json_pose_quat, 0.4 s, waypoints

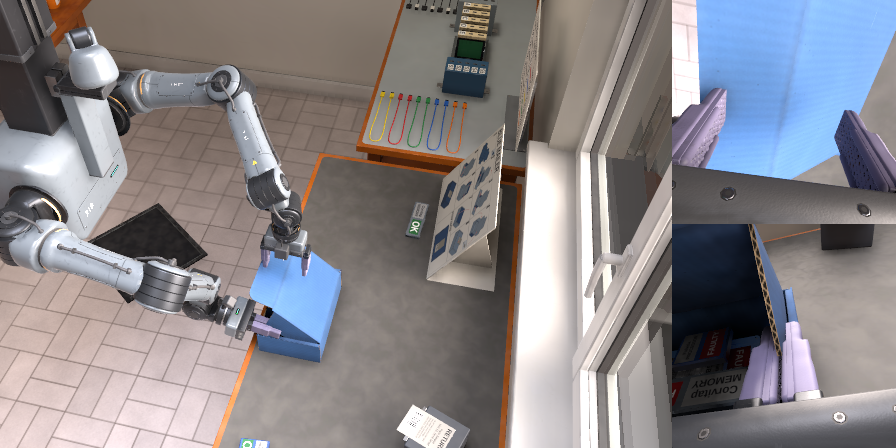R 543 -117 845, 97 -1 -24, -1 -100 -1, 6. L 540 2 966, -6 0 -100, 100 0 -6, 91. Base. Camera 906 -1010 2310, -15 65 -74, 97 23 0
{"right": {"position": [0.543, -0.117, 0.845], "rotation": [0.001, -0.788, 0.009, -0.616], "gripper": 0.006}, "left": {"position": [0.540, 0.002, 0.966], "rotation": [0.021, -0.707, -0.707, 0.021], "gripper": 0.091}, "base": [0.000, 0.000, 0.000]}

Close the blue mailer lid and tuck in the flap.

{"right": {"position": [0.544, -0.116, 0.846], "rotation": [0.001, -0.788, 0.009, -0.615], "gripper": 0.000}, "left": {"position": [0.537, 0.003, 0.936], "rotation": [0.010, -0.707, -0.706, 0.017], "gripper": 0.082}, "base": [0.001, 0.000, 0.000]}
